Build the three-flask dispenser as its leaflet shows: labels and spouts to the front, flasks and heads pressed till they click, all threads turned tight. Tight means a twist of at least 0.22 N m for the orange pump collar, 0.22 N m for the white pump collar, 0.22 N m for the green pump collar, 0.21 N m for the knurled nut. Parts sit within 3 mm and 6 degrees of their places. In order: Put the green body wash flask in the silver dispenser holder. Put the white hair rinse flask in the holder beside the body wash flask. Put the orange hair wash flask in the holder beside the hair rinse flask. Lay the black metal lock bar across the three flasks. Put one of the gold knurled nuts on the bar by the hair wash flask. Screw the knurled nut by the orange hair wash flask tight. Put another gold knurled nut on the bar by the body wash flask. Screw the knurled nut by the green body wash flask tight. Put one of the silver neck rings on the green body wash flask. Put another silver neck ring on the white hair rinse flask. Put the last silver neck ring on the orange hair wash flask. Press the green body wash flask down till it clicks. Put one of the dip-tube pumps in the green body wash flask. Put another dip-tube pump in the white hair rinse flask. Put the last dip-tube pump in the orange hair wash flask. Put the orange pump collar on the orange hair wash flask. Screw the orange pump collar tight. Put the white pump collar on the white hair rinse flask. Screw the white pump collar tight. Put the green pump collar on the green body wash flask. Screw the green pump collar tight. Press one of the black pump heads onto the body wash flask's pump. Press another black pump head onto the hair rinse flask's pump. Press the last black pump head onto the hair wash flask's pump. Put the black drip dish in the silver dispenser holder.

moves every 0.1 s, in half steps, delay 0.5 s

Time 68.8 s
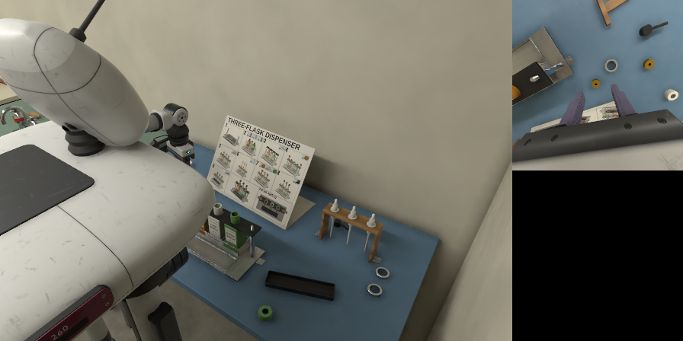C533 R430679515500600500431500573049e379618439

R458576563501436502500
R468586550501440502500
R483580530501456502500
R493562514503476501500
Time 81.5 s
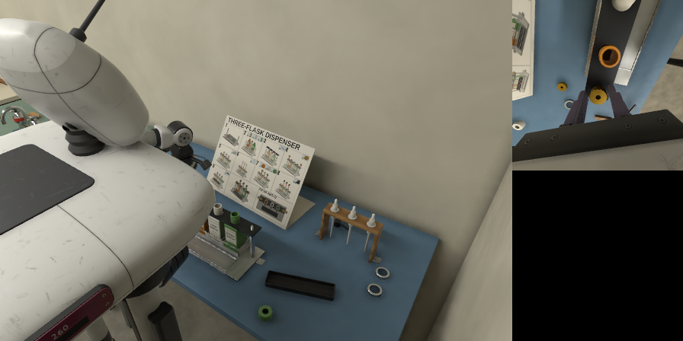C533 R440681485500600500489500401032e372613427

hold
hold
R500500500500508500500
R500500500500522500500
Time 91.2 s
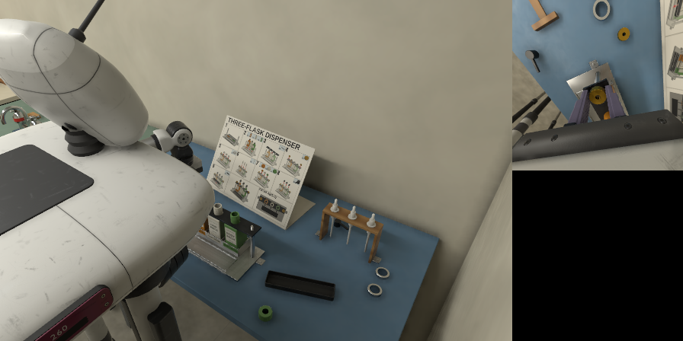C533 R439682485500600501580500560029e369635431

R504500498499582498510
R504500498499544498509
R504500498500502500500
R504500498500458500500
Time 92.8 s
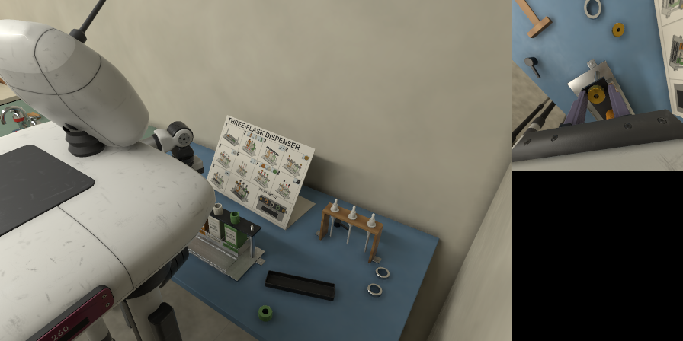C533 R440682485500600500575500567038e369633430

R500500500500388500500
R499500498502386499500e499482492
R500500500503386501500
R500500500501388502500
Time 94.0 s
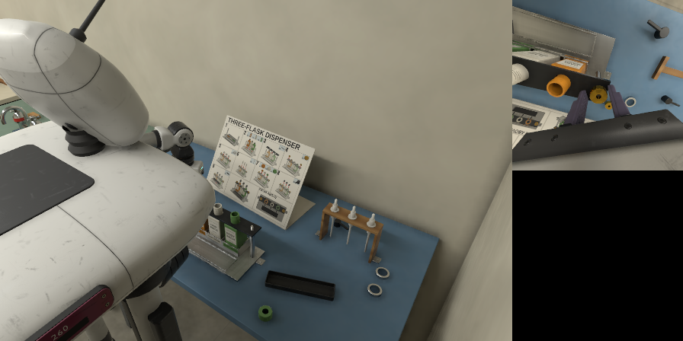C533 R440682485500600500400500503038e371618428

R500500500501390502492e499508503
R500500500500400500500
R500500500500416500500
R500500500500450500492
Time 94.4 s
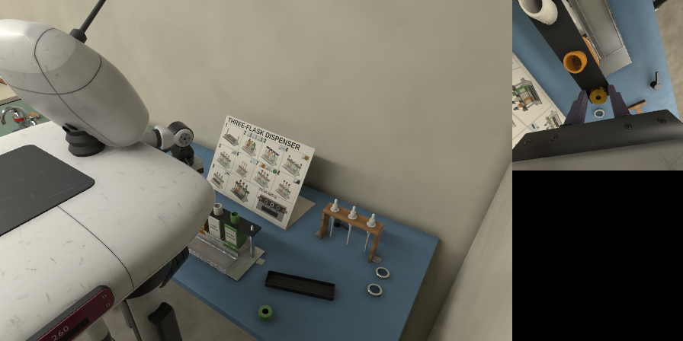C533 R440682485500600500427500431038e372614427

R500500500500480500500
R500500500500498500492
hold
hold
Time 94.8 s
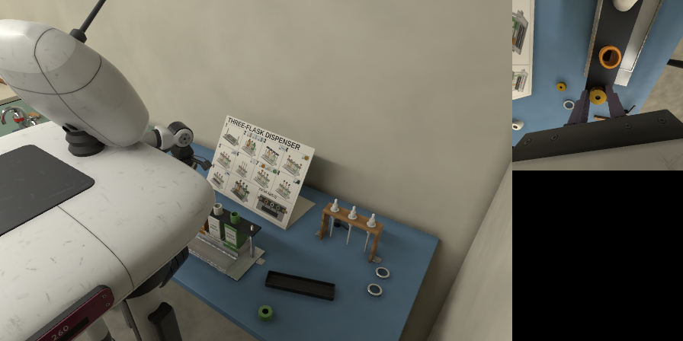C533 R440682485500600500484500401030e372614427

hold
R500500500500508500500
R500500500500522500500
R500500500500548500500
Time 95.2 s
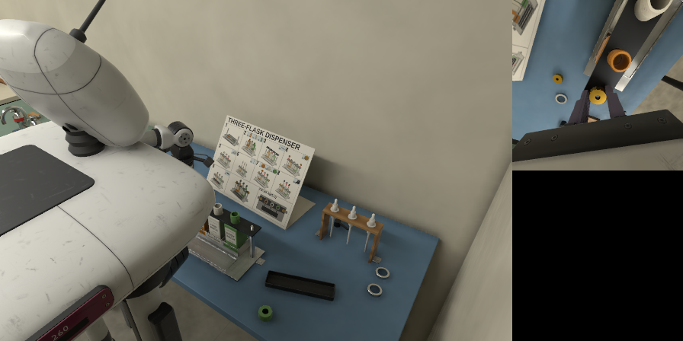C533 R440682485500600500507500400029e372612427

R500500500500572500500
R500500500500592500500e492532506
R500500500500604500500
R501500502499610498500
R501500502499612498500
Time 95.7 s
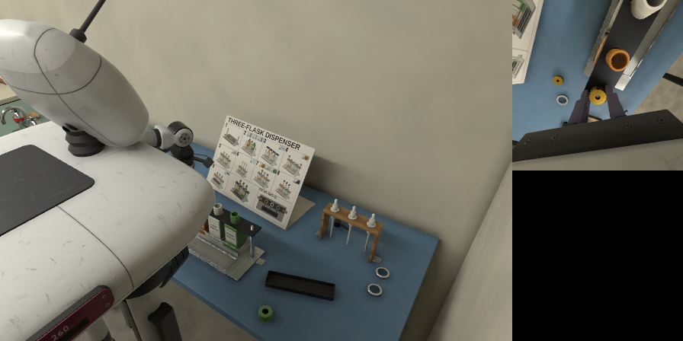C533 R440682485500600500500500400029e372613427

R501500502500614500500
R503500501500614500500
R503500503500612500500
R503500503499612498500e500532511
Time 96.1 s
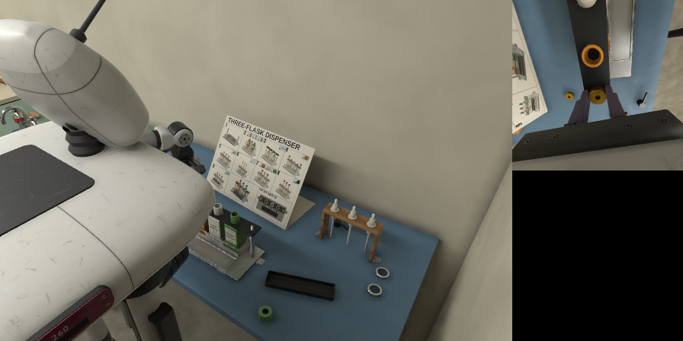C533 R440682485500600500444500417029e371618428

R503500503499612498500
R503500503499614498500
R505500502499614498500
R505500502499612498500
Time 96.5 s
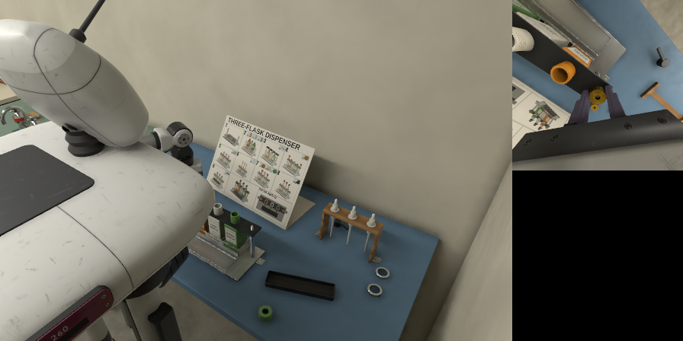C533 R440682484500600500402500482029e369624428

R505500502499612498500
R507500501499614498500
R507500501499614498500
R507500501499612498500
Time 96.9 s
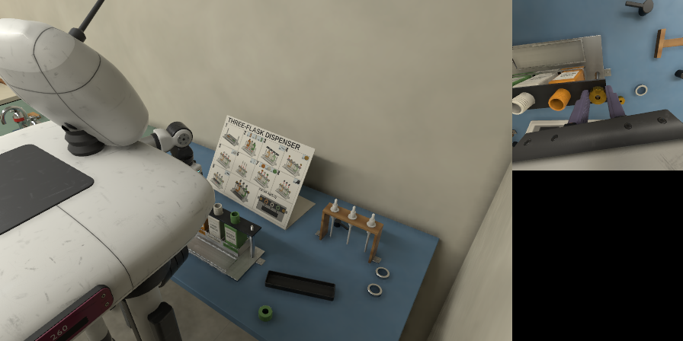C533 R439682484500600500413500549029e369629429

R506500499499612498500e500528504
R503500501497612499500e501502502
R501500502497614499492e502482499
R501500502497614499500
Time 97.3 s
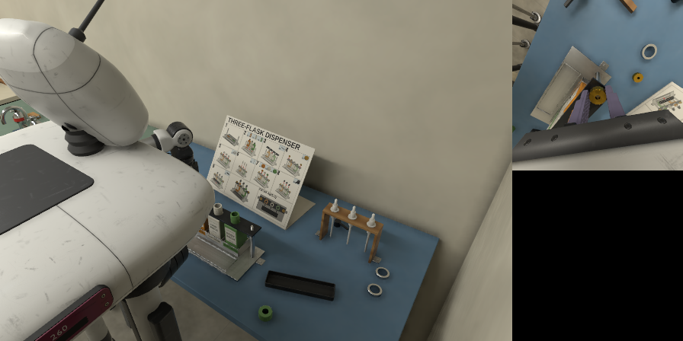C533 R439682485499600500483500599029e369633430

R502500504497612499500
R503500503497612499500
R503500503500612500500
R503500503500610500500
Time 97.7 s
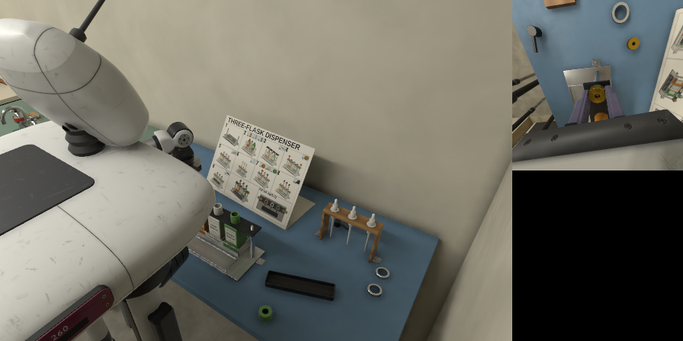C533 R440682484500600501558500581028e369636431

R504500505500600500500
R504500505499582498510
hold
R506500504500500500500
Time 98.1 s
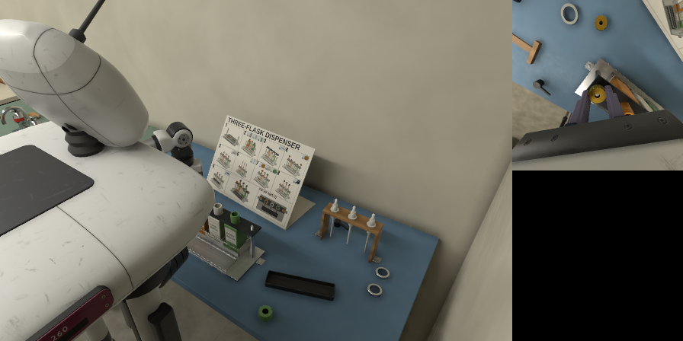C533 R439682484500600500599500516027e369637431

R506500504502456499500e500460496
R503500501500428500500
R497498499500406500500
R499500498500392500500e499474494
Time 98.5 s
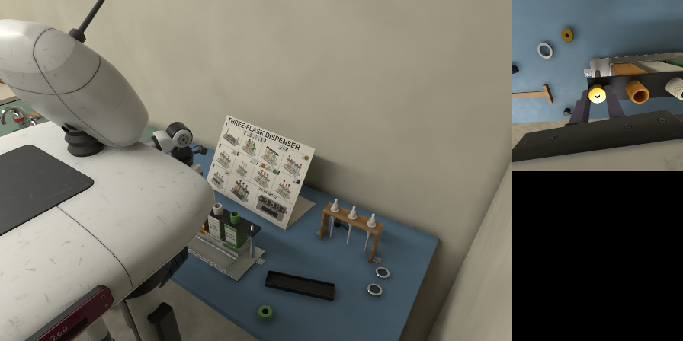C533 R439682484500600500586500449027e369639431

R500500500500386500500
R499500498500386500500
R500500500502386499500
R500500500503386501500
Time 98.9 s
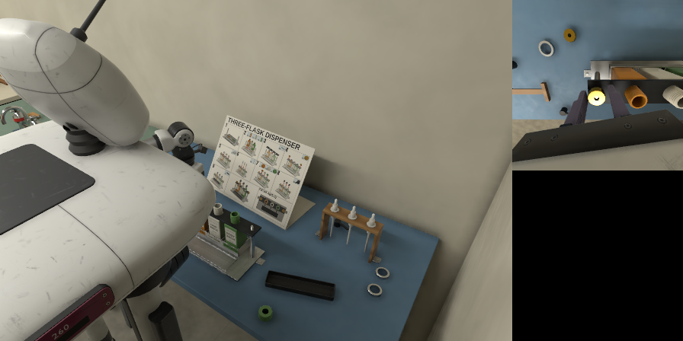C533 R440682485500600500595500468037e369634431

R500500500501386502500
R500500500500386500500
R500500500500386500500e501488497
R500500500500386500500
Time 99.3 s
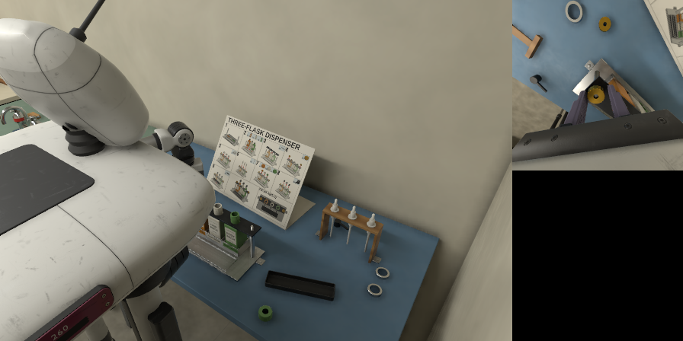C533 R440682485500600500590500543037e369629430

R500500500502384499500
R500500500503384501500
R499500498501386502500
R500500500500386500500
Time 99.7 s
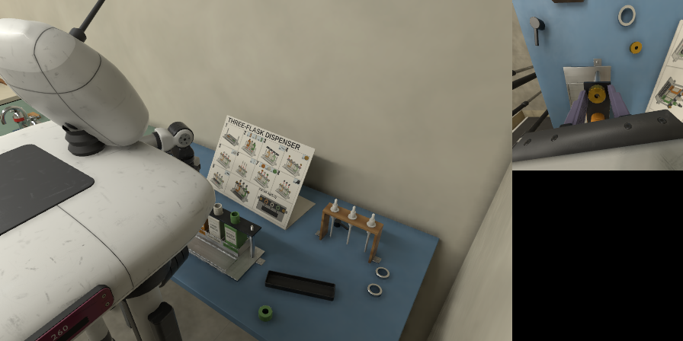C533 R440682485500600500541500591037e370624429

R500500500500386500500
R500500500500386500500e505480496
R500498500503386501500e503490497
R500500500501386502500e495506498
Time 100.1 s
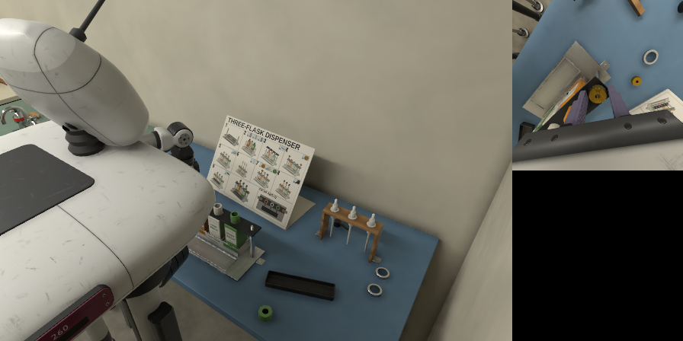C533 R440682485500600500453500588037e370619428

R500500500500386500500e499508503
R500500500500386500500
R500500500501384502500e498506501
R500500500501384502500e496508500
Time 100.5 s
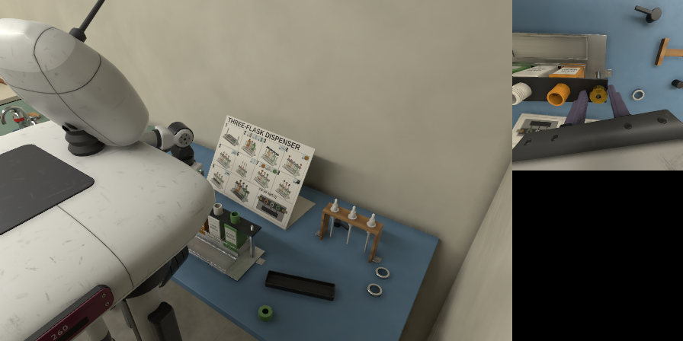C533 R440682485500600500407500537037e372614427

R500502500500386500500
R500500500501388502492e501500502
R500498500501400502500e496508500
R500500500500418500500
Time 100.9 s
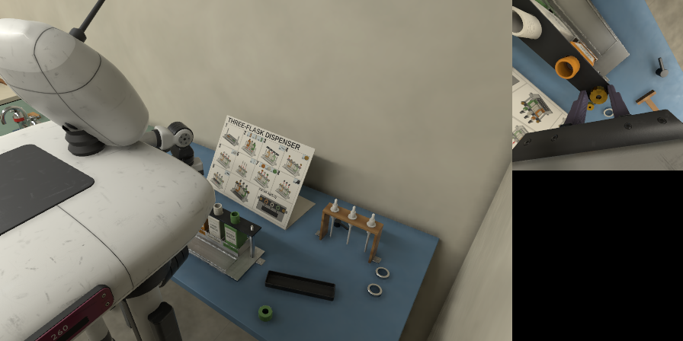C533 R440682485500600500414500450037e372613427

R500500500500450500500
R500500500
R500500500500496500492
hold
